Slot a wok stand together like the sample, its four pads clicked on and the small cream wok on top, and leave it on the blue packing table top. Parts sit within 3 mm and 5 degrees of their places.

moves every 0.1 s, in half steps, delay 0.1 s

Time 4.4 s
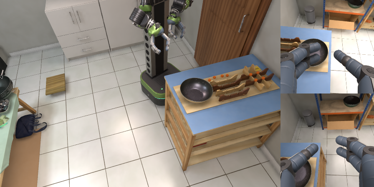C550 R517670472529557423406500465032t500475646i512524647m488524647e493683582 L547690531521558421403500474024t500521645i512480647m488480647e578689656

R501512503e500514500 L500512504e499514497
R501522506e500524500 L502522504e499524497
R501530506e501534498 L502532504e499532497
R501538503e501542498 L501540503e499542497
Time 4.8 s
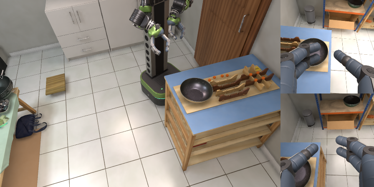C550 R517673472528557423406500465032t500475646i512524647m488524647e493687582 L547692531521558421403500474024t500521645i512480647m488480647e578692656

R501548503e501550498 L501550503e499548497
R501556503e500554500 L501558503e500554500
R501564503e501558506 L501564503e502556501
R501560503e501556503 L501560503e500556500
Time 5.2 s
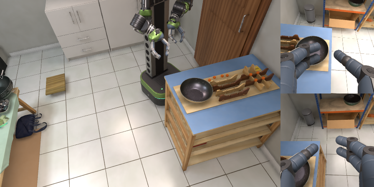C550 R517682472528557423406500465032t500475646i512524647m488524647e493695582 L547701531521558421403500474024t500521645i512480647m488480647e578701657

R500558504e501556503 L500558504e500554500
R501552506e500554500 L500554504e499554497
R501552506e500554500 L500554504e499554497
R501552503e501554498 L501552503e499554497
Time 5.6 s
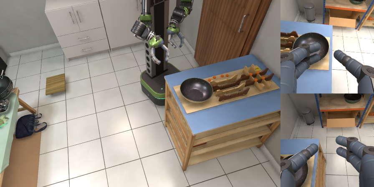C550 R517692472528557423406500465032t500475646i512524647m488524647e494705582 L547711531521558421403500474024t500521645i512480647m488480647e578710657

R501554503e500554500 L501554503e499554497
R501552503e501554498 L502552504e499554497
R501552503e500554500 L502554504e499554497
R501550503e501554498 L502552504e499554497
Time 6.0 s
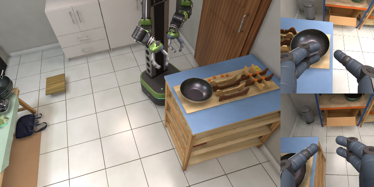C550 R517701472528557423406500465032t500475646i512524647m488524647e494714582 L547720531521558421403500474024t500521645i512480647m488480647e578719657

R501550503e501554498 L501550503e499554497
R501552503e500554500 L501552503e499554497
R500552504e500554500 L501552503e499552497
R500552504e500554500 L501552503e499552497
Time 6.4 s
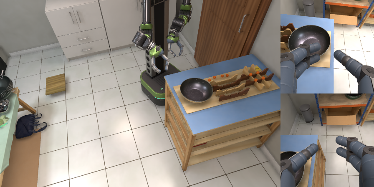C550 R517710471528557423406500465032t500475646i512524647m488524647e493723582 L548729531521557421403500474024t500521645i512480647m488480647e578728657

R500550504e500554500 L501550503e499552497
R502548504e501554498 L501550503e499552497
R502552504e501554498 L501552503e499554497
R501552503e501554498 L501552503e499554497
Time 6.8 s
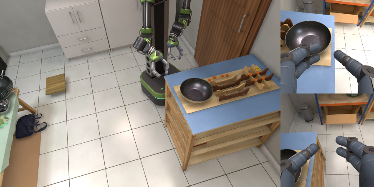C550 R517719472528557423406500465032t500475646i512524647m488524647e494732582 L548738531521558421403500474024t500521645i512480647m488480647e578737657

R501554503e500554500 L501554503e499554497
R501550503e501554498 L501552503e499554497
R501552503e501554498 L501554503e499554497
R501552503e500554500 L500554504e499554497
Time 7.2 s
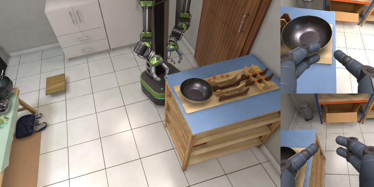C550 R517728472528557423406500465032t500475646i512524647m488524647e494741582 L548747531521558421403500474024t500521645i512480647m488480647e578746657

R501550503e501554498 L501550503e499554497
R501552503e500554500 L501552503e499554497
R501552503e500554500 L501552503e499554497
R501552503e500554500 L501554503e499554497
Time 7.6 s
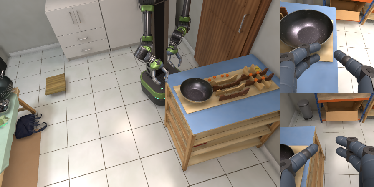C550 R517737472528557423406500465032t500475646i512524647m488524647e494750582 L548756531521558421403500474024t500521645i512480647m488480647e578755657

R501552503e500554500 L501554503e499554497
R501550503e500554500 L501552503e499554497
R501550503e500554500 L501550503e499554497
R501552503e500554500 L501552503e499554497
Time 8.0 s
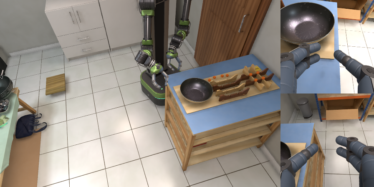C550 R517746472528557423406500465032t500475646i512524647m488524647e494759582 L548765531521558421403500474024t500521645i512480647m488480647e578764657

R501552503e500554500 L501552503e499554497
R501548503e501554498 L501548503e499554497
R501540503e499552494 L501542503e499552494
R501530503e499542494 L501532503e499542494
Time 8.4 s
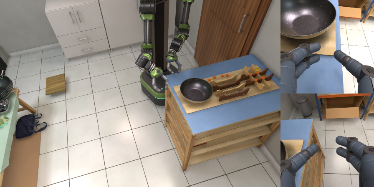C550 R517754472528557423406500465032t500475646i512524647m488524647e493767582 L548774531521558421403500474024t500521645i512480647m488480647e578773656

R501520503e499530497 L501522503e498530496
R501512503 L501512503
hold
hold
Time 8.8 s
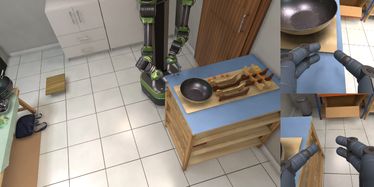C550 R517758472529557423406500465032t500475646i512524647m488524647e493771581 L548777531521558421403500474024t500521645i512480647m488480647e578777656

hold
hold
R501498503 L499516497
L497532491
L496554483
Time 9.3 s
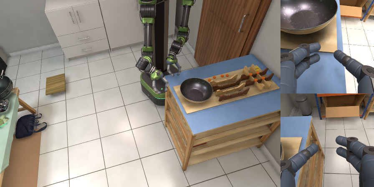C550 R517758472529557423406500465032t500475646i512524647m488524647e493771582 L547779530521558421403500474024t500521645i512480647m488480647e578777656

L495566478498500499500
L497572472
L499570468
L503552466
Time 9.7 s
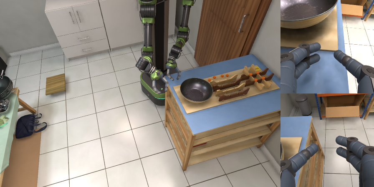C550 R517758472528558423406500465032t500475646i512524647m488524647e493771582 L547790526521557421403500474024t500521645i512480647m488480647e578776655

L507536464
L509516463500500500500
L511506464
L511500464
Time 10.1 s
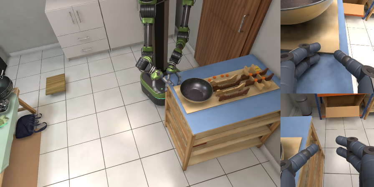C550 R517758472528557423406500465032t500475646i512524647m488524647e493771582 L548796520521557421403500474024t500521645i512480647m488480646e578774651

L513500461
L516500458
L518500457
L518500457
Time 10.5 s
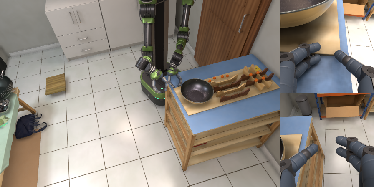C550 R517758472528557423406500465032t500475646i512524647m488524647e493771582 L549796515521558421403500474025t500522646i512480647m488482645e577771645

L520500458m500496502
L520500458t500497500m500495503
L519500460m500493504
L517500463m500491504
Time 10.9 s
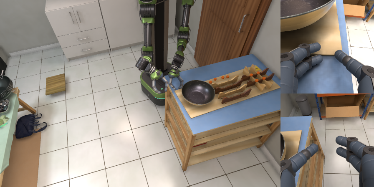C550 R517758472528557423406500465032t500475646i512524647m488524647e493771581 L551796508521557421403500474022t500522646i512480647m488485644e577768640

L515500467m500490505
L512500477m500488505
L509500487m500487505
Lt500501500m500486504
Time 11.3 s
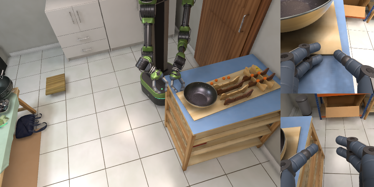C550 R517758472529557423406500465032t500475646i512524647m488524647e493771582 L553795503521557421403500474021t500520646i512480647m488485645e577765636

Lm500485504
hold
Lm500484504
L505498503m500483504
L500492514m500482504
L495476526m500482504
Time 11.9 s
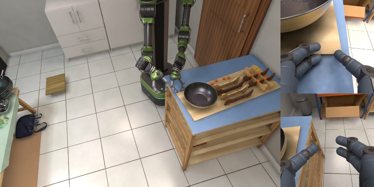C550 R517758472529557423406500465032t500475646i512524647m488524647e493771582 L553795504521557421403500474025t500521646i512480647m488479647e577765637

L491454537
L487426535m500502500
L491404525m500511498
L496398514m500512497
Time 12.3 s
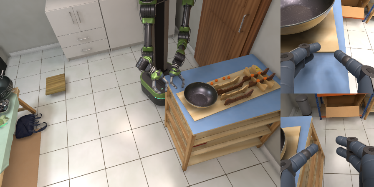C550 R517758472529557423406500465032t500475646i512524647m488524647e493771582 L551785508521557421403500474029t500521646i512480647m488471649e577768640

L500402504m500509498
L501418503
L501438503
L501458503
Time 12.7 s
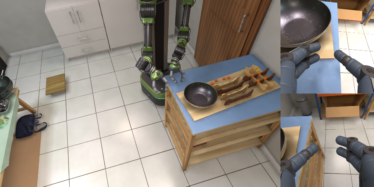C550 R517758472529558423406500465032t500475646i512524647m488524647e493771582 L551771509521557421403500474025t500521646i512480647m488480647e576766638

hold
L501490503
hold
hold
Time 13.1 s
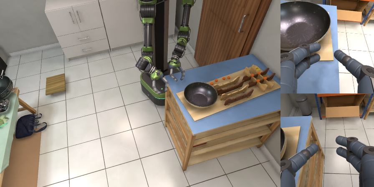C550 R517758472529557423406500465032t500475646i512524647m488524647e493771582 L551769509521557421403500474024t500521646i512480647m488480647e576765637

hold
B501498497
B503492486
B505482471
B507473457
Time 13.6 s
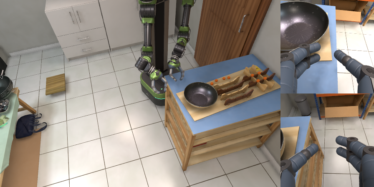C550 R511758471526557422405500468032t500475646i512524647m488524647e487771580 L546768507519557420403500477024t500521646i512480647m488480647e572765632

B509466445
B511460436
B512456430
B512455427
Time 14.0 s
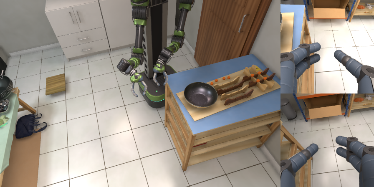C550 R464758466513558419401500484032t500475646i512524647m488524647e458771578 L505769495505557418400500494024t500521646i512480647m488480647e551765613

B511456428
B510458432
B509463440
B508470450
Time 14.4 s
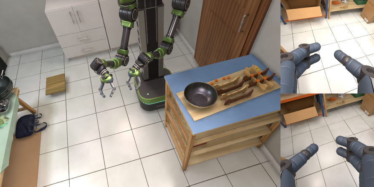C550 R407758471496558418400500505032t500475646i512524647m488524647e427771582 L453769491488557419401500515024t500521646i512480647m488480647e525765598

B507478463
L508496503 B505486477
B502494490
B504496489
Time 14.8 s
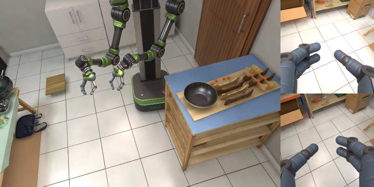C550 R382758477488558419401500515032t500475646i512524647m488524647e415771585 L430769493481557420403501524024t500521646i512480647m488480647e514765593

B511491477
B519483462
B524476449
B528471439
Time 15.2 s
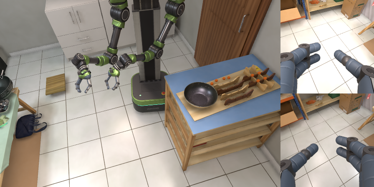C550 R365758482481557420403500523032t500475646i512524647m488524647e403771586 L414768494474557422405500532024t500521646i512480647m488480647e503765584

B531468432
B533467428
B532467427
B531468430
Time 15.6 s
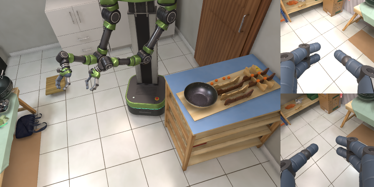C550 R319758498465558426410500543032t500475646i512524647m488524647e378771594 L370769500458557429414500551024t500521646i512480647m488480647e475765571

B528471436
B525475445
B519480457
B513487470
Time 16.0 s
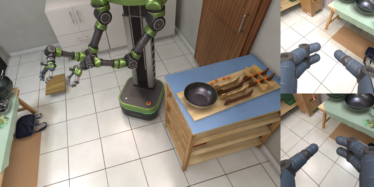C550 R283759521453558433419500558032t500475646i512524647m488524647e360771603 L333769513447557438424501566024t500521646i512480647m488480647e452765564

B506494485
hold
hold
hold
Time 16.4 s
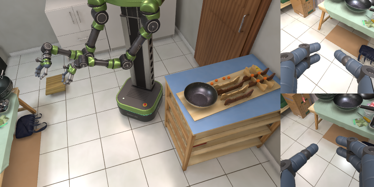C550 R277758527450557435421500561032t500475646i512524647m488524647e358771605 L327768518444557440427500568024t500521646i512480647m488480647e449765564

hold
hold
hold
hold
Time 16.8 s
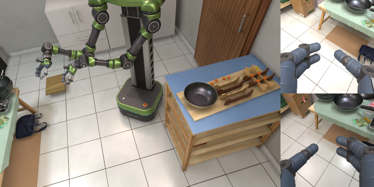C550 R277758527450558435421500561032t500475646i512524647m488524647e358771605 L326769517444557440427500568024t500521646i512480647m488480647e449765563

hold
hold
hold
L511498483500496500500
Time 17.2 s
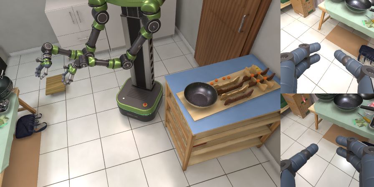C550 R277758527450557435421500561032t500475646i512524647m488524647e358771605 L326769517444557440427500568024t500521646i512480647m488480647e449765563

L523498465500492500500
L540498435501486498500
L551498414501480498500
L561498394501476498500
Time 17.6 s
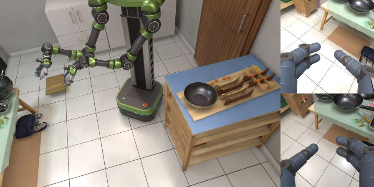C550 R277758527450557435421500561032t500475646i512524647m488524647e358771605 L330769511447558438424500565024t500521646i512480647m488480647e450766561

L566500383501474498500
L569498378501474498500
L572498375499472497500
L573498376499472497500
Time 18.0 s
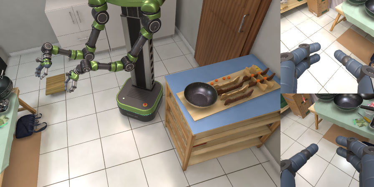C550 R277758527450557435421500561032t500475646i512524647m488524647e358771605 L341769491457559431415501553024t500521646i512480647m488480647e453766555

L574498379499472497500
L577498381501472498500
L581498383501472498500
L586500386501472498500
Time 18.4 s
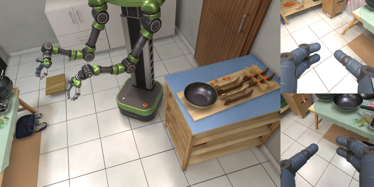C550 R277758527450557435421500561032t500475646i512524647m488524647e358771605 L353769471469559426408502539024t500521646i512480647m488480647e455765549

L589500388501472498500
L594498392501472498500
L596498393501472498500
L600498398501472498500
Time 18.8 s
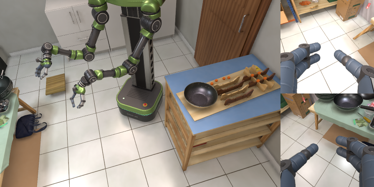C550 R277758527450557435421500561032t500475646i512524647m488524647e358771605 L368769452482560422403503524024t500521646i512480647m488480647e458764542

L603498400499472497500
L607498405501472498500
L609498406501472498500
L613500411501472498500
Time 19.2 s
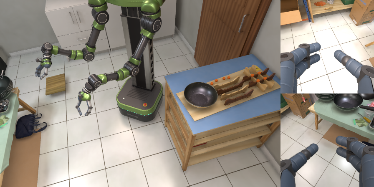C550 R277758527450557435421500561032t500475646i512524647m488524647e358771605 L385769435495561421400504509024t500521646i512480647m488480647e462763536

L613500414501472498500
L618500417501472498500
L620498421501472498500
L623498425501472498500
